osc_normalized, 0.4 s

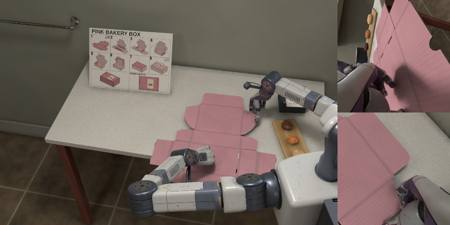R 662 37 38, -44 18 -88, 90 8 -44, 34, tips 15 13 125, 15 81 126, 7 44 75, -10 40 66, -21 39 60. L 464 308 17, 60 3 -80, 0 100 4, 29, tips 15 -16 124, 14 -77 125, 6 -44 75, -10 -40 66, -22 -39 59. Camera -699 515 1540, 69 -5 -72, -12 -99 -5

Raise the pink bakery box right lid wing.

[-0.139, 0.051, 0.481, 0.034, -0.011, -0.014, 0.30, 0.000, 0.000, 0.000, 0.001, -0.008, 0.000, 0.000, 0.000, 0.000, 0.000, 0.000, 0.000, 0.000, 0.000, 0.000, -0.004, -0.002, -0.013, 0.000, 0.000, 0.000, 0.38, 0.000, 0.000, 0.000, 0.000, 0.000, 0.000, 0.000, 0.000, 0.000, 0.000, 0.000, 0.000, 0.000, 0.000, 0.000]
